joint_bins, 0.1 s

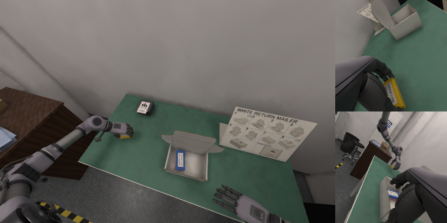R joints -19 53 114 -75 68 100, 290 -221 1023, 3 34 -94, 8 94 34, 96, tips 15 -12 123, 26 106 124, 5 106 125, -16 106 122, -39 101 104. L joints -15 60 85 -81 56 102, 379 431 924, 4 2 -100, -56 83 0, 65, tips 15 -6 125, 24 -86 126, 5 -87 126, -14 -88 122, -35 -81 109. Torso joints 545. Base. Camera 225 32 1649, 52 25 -81, 44 -90 0

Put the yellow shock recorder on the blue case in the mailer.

128 128 128 128 128 128 254 128 128 128 128 128 128 128 128 128 128 128 128 128 128 128 129 124 141 116 131 138 134 128 128 128 128 128 128 128 128 128 128 128 128 128 128 128 128 128 128 128
